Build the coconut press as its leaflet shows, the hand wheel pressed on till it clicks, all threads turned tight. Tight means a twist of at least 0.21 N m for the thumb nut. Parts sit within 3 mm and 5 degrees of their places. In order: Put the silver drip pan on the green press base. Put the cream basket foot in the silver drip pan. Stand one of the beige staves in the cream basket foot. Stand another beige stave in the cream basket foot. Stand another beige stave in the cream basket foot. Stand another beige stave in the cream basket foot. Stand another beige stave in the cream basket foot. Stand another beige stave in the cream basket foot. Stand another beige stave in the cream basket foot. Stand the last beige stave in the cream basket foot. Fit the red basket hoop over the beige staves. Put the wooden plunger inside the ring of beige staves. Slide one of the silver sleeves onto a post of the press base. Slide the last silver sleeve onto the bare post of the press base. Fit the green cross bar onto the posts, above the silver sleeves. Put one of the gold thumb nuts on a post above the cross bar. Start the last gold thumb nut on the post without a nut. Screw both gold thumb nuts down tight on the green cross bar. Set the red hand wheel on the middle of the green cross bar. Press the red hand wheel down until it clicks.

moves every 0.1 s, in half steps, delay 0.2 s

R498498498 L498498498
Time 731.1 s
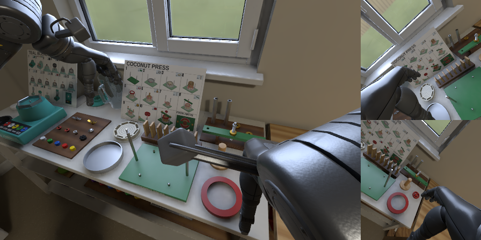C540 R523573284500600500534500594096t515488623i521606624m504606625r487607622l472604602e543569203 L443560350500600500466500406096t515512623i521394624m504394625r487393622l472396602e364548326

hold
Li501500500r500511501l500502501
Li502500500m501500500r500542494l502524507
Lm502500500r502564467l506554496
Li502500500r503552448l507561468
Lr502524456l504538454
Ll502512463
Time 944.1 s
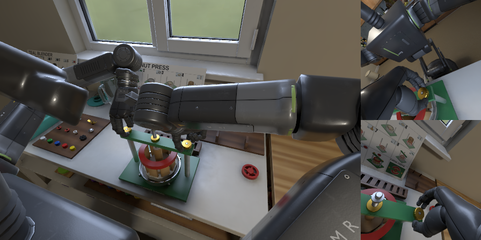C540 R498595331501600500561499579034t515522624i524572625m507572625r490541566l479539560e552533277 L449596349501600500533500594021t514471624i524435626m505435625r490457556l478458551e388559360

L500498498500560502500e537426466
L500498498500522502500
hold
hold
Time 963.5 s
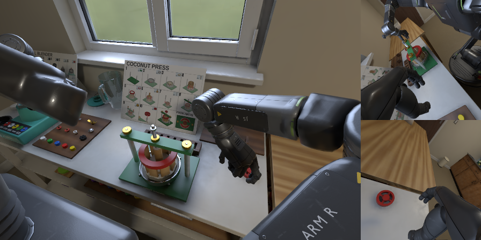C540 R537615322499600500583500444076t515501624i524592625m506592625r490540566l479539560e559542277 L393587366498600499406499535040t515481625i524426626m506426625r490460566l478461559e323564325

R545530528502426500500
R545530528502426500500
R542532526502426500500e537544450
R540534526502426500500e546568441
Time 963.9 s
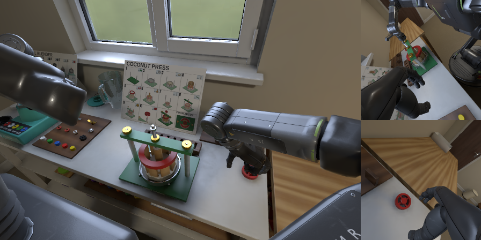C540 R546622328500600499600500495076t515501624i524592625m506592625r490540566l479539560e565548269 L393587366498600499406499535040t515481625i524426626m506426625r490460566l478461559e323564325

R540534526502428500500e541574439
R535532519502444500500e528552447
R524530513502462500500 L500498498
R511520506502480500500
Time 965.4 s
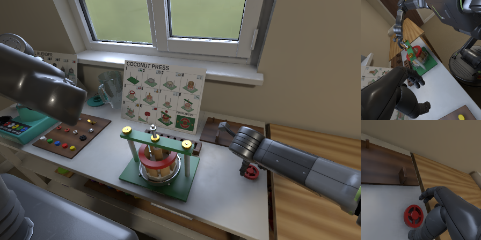C540 R556632334500600500586500550076t515501624i524592625m506592625r490540566l479539560e574562256 L393587366498600499406499535040t515481625i524426626m506426625r490460566l478461559e323564326

hold
R502506498t500506500i500495500m500495500
R502514498t500507500i500494500
R502516498m500495500
R500514498t500506500i500495500m500495500e501516506
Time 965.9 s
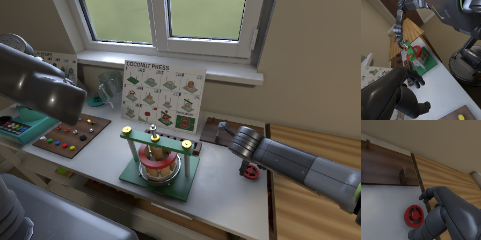C540 R556634335500600500586500550068t515505624i524588625m506589625r490540566l479539560e574563256 L393587366498600499406499535040t515481625i524426626m506426625r490460566l478461559e323564326

R500516498500500498500t500505500i500494500m500495500e501520508
R500516498t500505500m500495500e504518501
Rt500505500i500495500m500495500
R500502498t500499500i500495500m500496500
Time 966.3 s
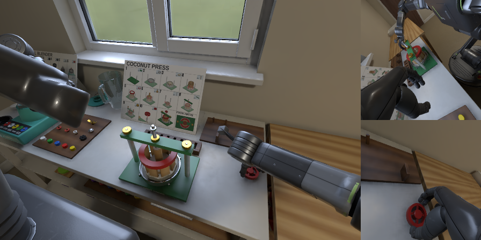C540 R556637335500600500586500550057t515511624i524583625m506583625r490540566l479539560e574566257 L393587366498600499406499535040t515481625i524426626m506426625r490460566l478461559e323564326

Ri500499500m500496500
Rt500504500i500499500m500499500
Rt500511500i500498500m500499500r500501498l500500498
Rt501516499i499494500m500497500r500500497l501500497
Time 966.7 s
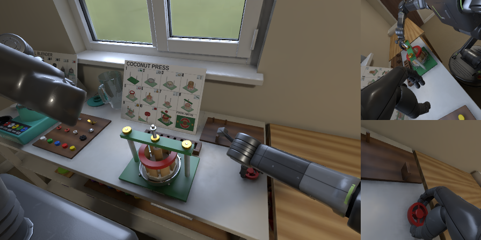C540 R556638335500600500586500550054t515510624i524580625m506579625r490540566l479539560e574567257 L393587366498600499406499535040t515481625i524426626m506426625r490460566l478461559e323564326

Rt501514499
Rt501513498i499492499m500493499r500500497l501501497
Ri499491499r500500497
Rl500500498
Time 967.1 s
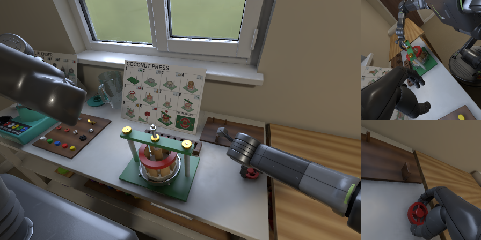C540 R556638335500600500586500550051t515514624i524580626m506580625r490540562l479540556e574567257 L393587366498600499406499535040t515481625i524426626m506426625r490460566l478461559e323564326

Rr500500497l500500498
R500494498
R500474498t501514499i500492499r500501497l500501498
R500446498
R492414499
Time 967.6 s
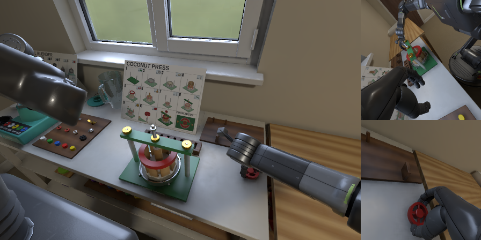C540 R556636335500600500586500550051t515514624i524579626m506580625r490540559l479540553e574566257 L393587366498600499406499535040t515481625i524426626m506426625r490460566l478461559e323564326

R482398501500498500500i499493499r499501499l500501498
R460406502500494500500
R438428503500492500500e484460527
R412434505500490500500r500501499e476448542
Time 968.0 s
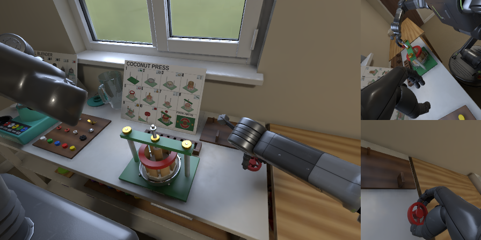C540 R553619335500600500586500551051t515514625i524579625m506580625r490541557l478541552e573560255 L393587366498600499406499535040t515481625i524426626m506426625r490460566l478461559e323564325

R394426508500488500500e464434554
R386422507500488500500e454428557
R384422507500486500500e446426557
R384422507498486502500
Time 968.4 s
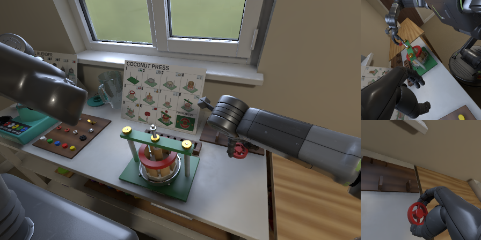C540 R534605336501600500582499558051t515514625i524579625m506580625r490542556l478542551e566547265 L393587366498600499406499535040t515481625i524426626m506426625r490460566l478461559e323564326

R386422507498486502500
R384424507500486502500
R386424507500488500500
R386422507500488500500e417444541
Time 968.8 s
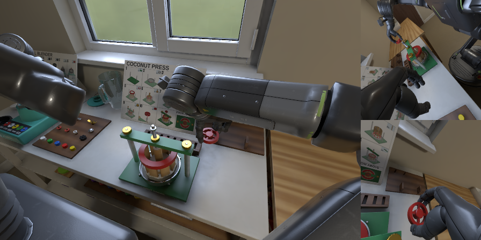C540 R509589338500600500576500566051t515514625i524579625m506580625r490542556l478542551e553534277 L393587366498600499406499535040t515481625i524426626m506426625r490460566l478461559e323564326

R388422507500486502500e416446531
R402432505500488502500
R417446502500490502500
R442486503500492502500
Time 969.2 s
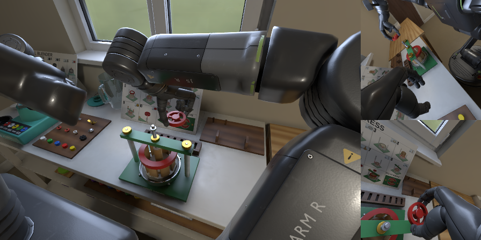C540 R485573340501600500569500572051t515514625i524579625m506580625r490542556l478542551e535523284 L392587366498600499406499535040t515481625i524426626m506426625r490460566l478461559e323564326

R466526501
R486550500500498500500
R496554499
R501534496
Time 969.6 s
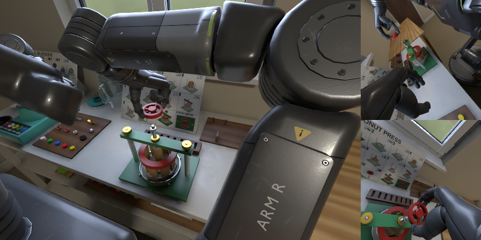C540 R474573341500600500566500575051t515514625i524579625m506580625r490542556l478542551e529522289 L393587366498600499406499535040t515481625i524426626m506426625r490460566l478461559e324564326

R501512496
hold
hold
hold
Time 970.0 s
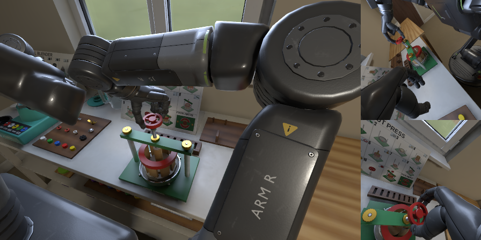C540 R473579341500600500566500575051t515514625i524579625m506580625r490542556l478542551e529524291 L393587366498600499406499535040t515481625i524426626m506426625r490460566l478461559e324564326

hold
hold
R504496497
hold
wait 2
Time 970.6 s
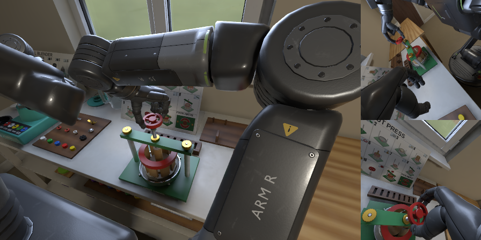C540 R474579341500600500566500575051t515514625i524579625m506580625r490542556l478542551e530524290 L393587366498600499406499535040t515481625i524426626m506426625r490460566l478461559e324564326

R499500494500498498500
R497502490498498498500
R497502492498498498500
R499502496
R502506498
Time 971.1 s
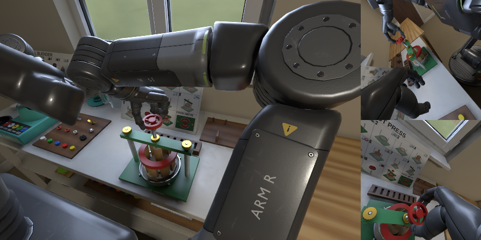C540 R473580340501600498565500576051t515514625i524579625m506580625r490542556l478542551e529524291 L393587366498600499406499535040t515481625i524426626m506426625r490460566l478461559e324564326

R502510498
hold
hold
hold
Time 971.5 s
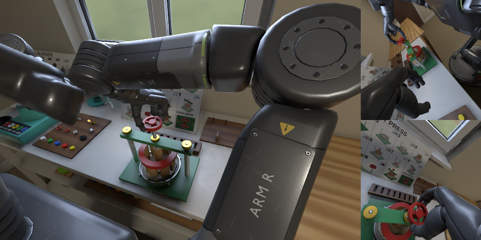C540 R473581340501600498565500576051t515514625i524579625m506580625r490542556l478542551e529524291 L393587366498600499406499535040t515481625i524426626m506426625r490460566l478461559e324564326

R501498496
R501504496
R502510498
hold
hold
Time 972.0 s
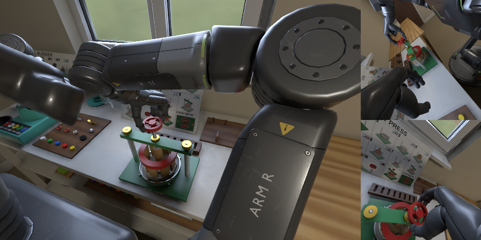C540 R473582340501600498565500576051t515514625i524579625m506580625r490542556l478542551e529525292 L393587366498600499406499535040t515481625i524426626m506426625r490460566l478461559e324564326

hold
Rt502511499i499494500m500495499r500501500
R502496498t501504500i500498500m500498500r500501500
Rt500499500i500501500m500501500r500499500
R500494498t499499500i500501500r500499500
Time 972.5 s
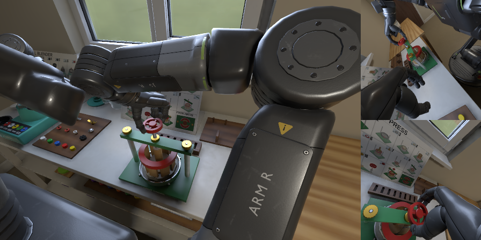C540 R473583340502600498565500576051t516513625i524580626m506580625r490543556l478542551e529525292 L393587366498600499406499535040t515481625i524426626m506426625r490460566l478461559e324564326

R500486498t499498500i500502500m500502500e495490493
R501476496t500498500i500502500m500503500
R501474496502500502500t500496500i500504500m500504500
R502480498503500504500t500497500r500499502l500499502
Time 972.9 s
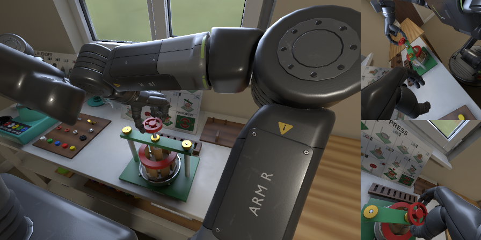C540 R473581340502600498565500576055t515511625i524581626m506581625r490542556l478542551e529523290 L393587366498600499406499535040t515481625i524426626m506426625r490460566l478461559e324564326

R502488498r500499504l500499503
Rt500500499l501498506
Rr500499506l500500504
R502498498t500501500l500500502
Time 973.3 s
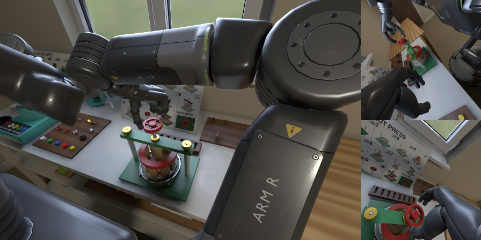C540 R473578340500600499565501576062t515508625i524585626m506585625r490541559l478541553e530523289 L393587366498600499406499535040t515481625i524426626m506426625r490460566l478461559e324564326

R502498498502500500500t500503500i500498500m500497500r500500505l500499504
Rt500506501i500495500m500495500r500500503
R502498498502500500500t500505500l501499503
Rt500505500i500495500m500495500
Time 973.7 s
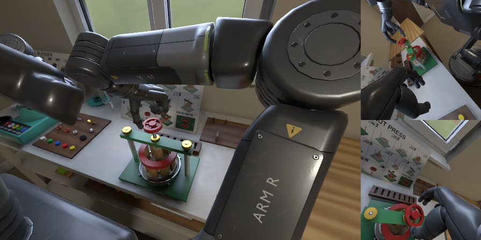C540 R473578340500600500565500576059t515510624i524584626m506584625r490540565l478539558e530523289 L393587366498600499406499535040t515481625i524426626m506426625r490460566l478461559e324564326

Rt500504500i500495500m500495500
Rt500504500i500495500m500495500
Rt500504500i500495500m501495500
Rt499504500i500494500m501495500
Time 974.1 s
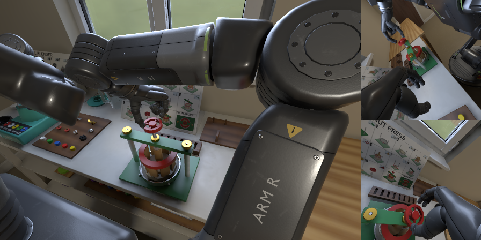C540 R473578340500600501565499576046t515516624i524577626m506577625r490540566l479539560e530523289 L393587366498600499406499535040t515481625i524426626m506426625r490460566l478461559e324564326

Rt499504500i500494500m500495500
Rt500504500i500494500m500495500
Rt500505500i500494500m500495500
Rt500505500i500494500m500495500
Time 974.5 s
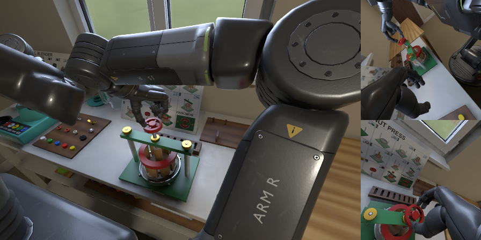C540 R473578340500600500565499576035t515521625i524570626m506571625r490540566l479539560e530523289 L393587366498600499406499535040t515481625i524426626m506426625r490460566l478461559e324564326

Rt500505500i500494500m500495500
Rt500505500i500494500m500495500
Rt500505500i500494500m500495500
Rt500505500i500494500m500495500
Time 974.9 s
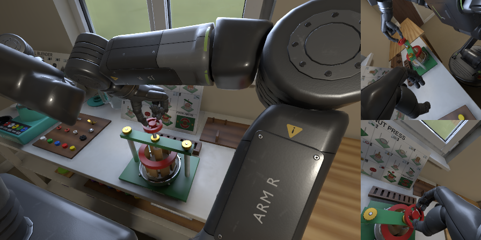C540 R473578340500600500565499576023t515526625i524563626m506565625r490540566l479539560e530523289 L393587366498600499406499535040t515481625i524426626m506426625r490460566l478461559e324564326

Rt500505500i500494500m500495500
Rt500505500i500494500m500494500
Rt500505500i500494500m500494500
Rt500505500m500494500
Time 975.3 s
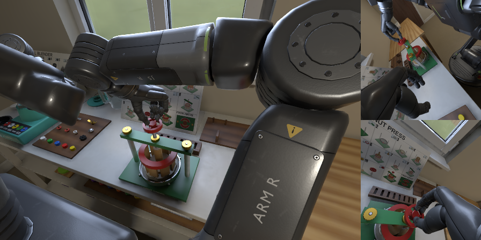C540 R473578340500600500565499576010t515532625i524556626m506559626r490540566l479539560e530523289 L393587366498600499406499535040t515481625i524426626m506426625r490460566l478461559e324564326

Rt500505500m500495500
Rt500506500i499498499
Rt500506500
R502502498t500503499i499498499m500498499
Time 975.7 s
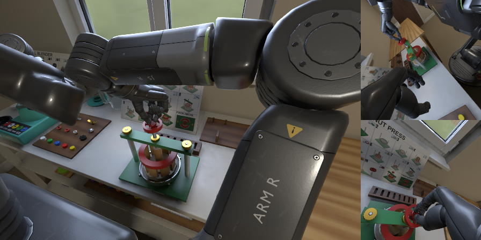C540 R473578340500600500565499576000t515538625i524551626m506552626r490540566l479539560e530523289 L393587366498600499406499535040t515481625i524426626m506426625r490460566l478461559e324564326

R502506498t500507497i499497499m499496498r500500498l500500499
R502510498t500503498i500498499m500498498r500500497l500500498
R501510496t500504499i500498499m500498499l500500497
R501512496r500500497
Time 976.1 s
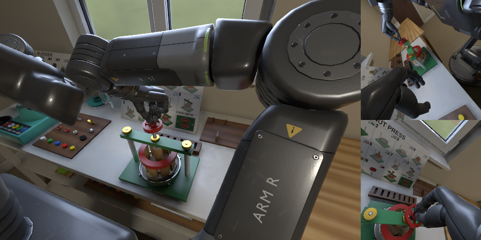C540 R473579340500600500565499576000t515541624i523550625m506550625r490540565l479539559e530523290 L393587366498600499406499535040t515481625i524426626m506426625r490460566l478461559e324564326

R502516498t501508497i499496498m499496498r500501498l500501498
R502522498t501513495i498493498m499493497r500500497l501501498
R502524498r500500497l501501498
Rr500500497l501501498
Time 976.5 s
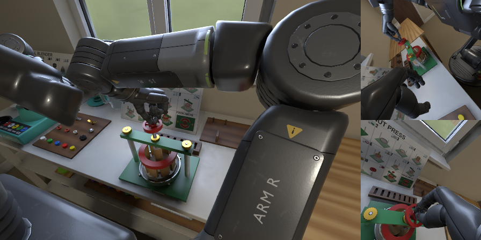C540 R473579340500600501565499576000t515541624i524550625m506550625r490540562l479539556e530524290 L393587366498600499406499535040t515481625i524426626m506426625r490460566l478461559e324564326

R502500500498500500500i498494497r500501497l500500498
Rl500500498
Rr499501498l500500498
Rl500501498
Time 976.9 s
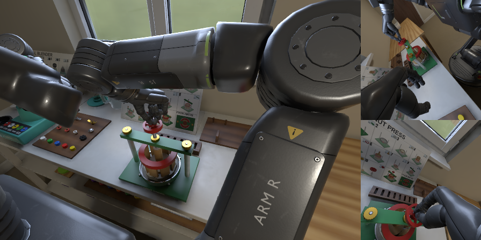C540 R473579340500600501565500576000t515542624i524549625m506549625r491541558l479540553e530524290 L393587366498600499406499535040t515481625i524426626m506426625r490460566l478461559e324564326

Rr499501499
Rr500501499l500501499
R502496498t501508497i499498499m500499498r500501500
R502488498498500498500t500490501i502513502m501515501r500500503l500499501
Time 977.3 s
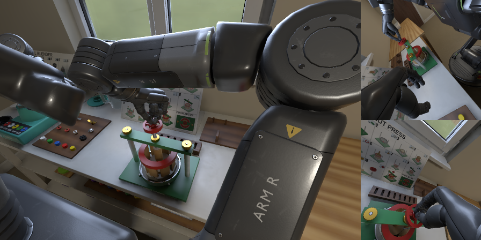C540 R473579340500600501565500576000t515543624i524549625m506549625r490542557l478541551e530524290 L393587366498600499406499535040t515481625i524426626m506426625r490460566l478461559e324564326

R502486498t500471502i501531502m501529502r500498508l501498506
Rt500464501i500533500m501531501l501498507
Ri498522499m499525500r500499503
Ri499512499m499513499r500500502l500500503
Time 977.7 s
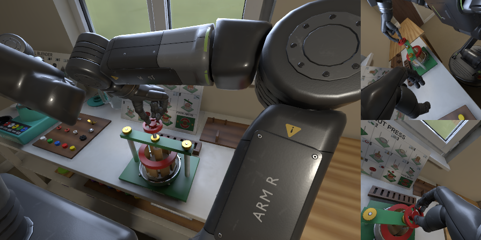C540 R473578340501600500565500576040t515520626i525575627m507574627r490540563l479539556e530523290 L393587366498600499406499535040t515481625i524426626m506426625r490460566l478461559e324564326

Ri500505499r500500502l500500502
R502498498
Rt500499500
hold
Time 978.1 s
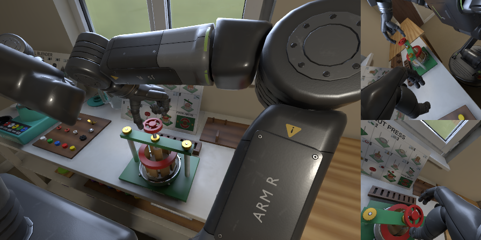C540 R473578340501600500565500576065t515507624i524587625m506587626r490540566l479539560e530523290 L393587366498600499406499535040t515481625i524426626m506426625r490460566l478461559e324564326

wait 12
R502504498
R502516498
R502524498
R502522498
R501514496
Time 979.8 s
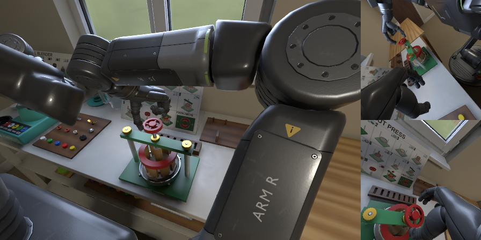C540 R474580340501600500565500576066t515506624i524587625m506587626r490540566l479539560e530524291 L393587366498600499406499535040t515481625i524426626m506426625r490460566l478461559e324564326

hold
hold
hold
R500498500t500505500i500494500m500495500
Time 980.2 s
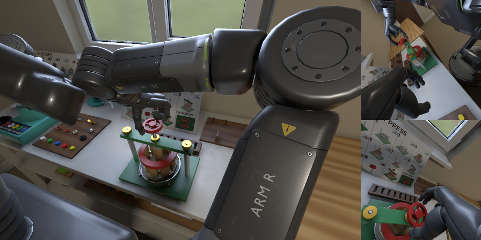C540 R474583340501600500565500576066t515506624i524587625m506587626r490540566l479539560e530525291 L393587366498600499406499535040t515481625i524426626m506426625r490460566l478461559e324564326

R500500500500500502500
R502500500t500505500i500494500m500495500
Rt500505500i500495500m500495499
Rt500499500i500495500m500494499
Ri500495500m500495500
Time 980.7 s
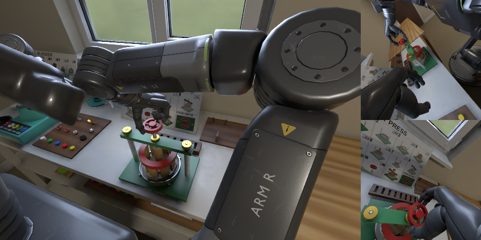C540 R473583341500600500565500576056t515510624i524580625m506582626r490540566l479539560e530525292 L393587366498600499406499535040t515481625i524426626m506426625r490460566l478461559e324564326

Ri499500500m500496500
Rt500505500i499499500m501500500
Rt500511500i499497500m500499500r500500498l500500498
Rt501516499i500494500m500496499r500500497l501500497
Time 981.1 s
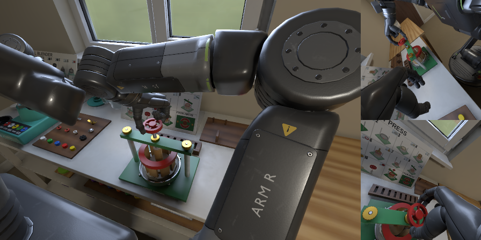C540 R474583341500600500565500576053t515509624i523578625m507578625r490540566l479539560e530525291 L393587366498600499406499535040t515481625i524426626m506426625r490460566l478461559e324564326

R500494498
R502492498t501514498i500492499m500493498r500500497l501501497
Ri499492499r500500497
Rl500500498
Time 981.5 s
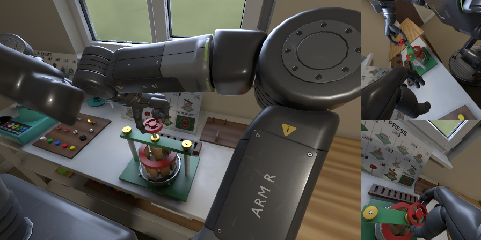C540 R474583341500600500565500576051t515512625i524577626m506578625r490540563l479539556e530525291 L393587366498600499406499535040t515481625i524426626m506426625r490460566l478461559e324564326

Rr500500497l500500498
hold
Rr500501497l500501498
hold
Rt501511499i499494499m500495499
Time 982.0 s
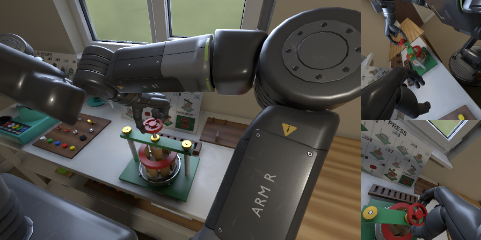C540 R474583341500600500565500576051t515511624i524577626m506577625r490541558l479540553e530525291 L393587366498600499406499535040t515481625i524426626m506426625r490460566l478461559e323564326

Rt500504500i500498500m500498500r500500501
R500496498t500499500i500501500m500501500r500499501l500499501
Rt500499500i500501500m500501500
R502492498t500498500i500502500m500502500
R502474498t500498500i500503500m500502500
R505454495t500495500i500507500m500507500r500500501l501500501
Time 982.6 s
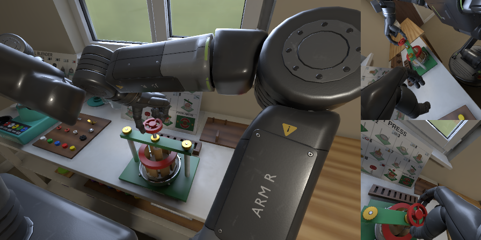C540 R473582341500600500565500576054t515509624i524579626m506579625r490540559l478540553e530525291 L393587366498600499406499535040t515481625i524426626m506426625r490460566l478461559e323564326

R524438486500498500500t500491500i500512500m500512500r500500503l500500503
R549436476500496500500t500493500i500511500r500500504e540488454
R583462463500494500500t500497500r500499503l500500503e570504439
R610490453502494500500r500500502l500500503e596528427
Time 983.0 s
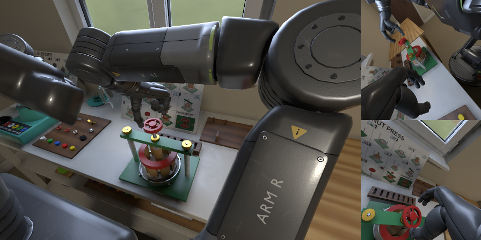C540 R476572339500600500564500577070t515503624i524588626m506588625r490540561l478540555e534523285 L392587366498600499406499535040t515481625i524426626m506426625r490460566l478461559e323564326

R624510449500494500500m500501500r500500502e605548417
R625514447500494500500r500500502e600558410
R620514448500492498500r500500502l501500501e589566406
R612512449500492498500e577570406
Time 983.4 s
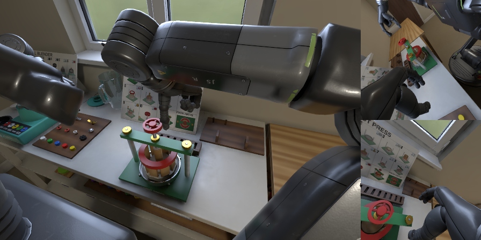C540 R499571330499600500561500579076t515501624i524592626m506592625r490540564l478540558e556531268 L393587366498600499406499535040t515481625i524426626m506426625r490460566l478461559e324564326

R589512460r500501501e555562425
R563506472500498500500e532542445
R532504485
hold
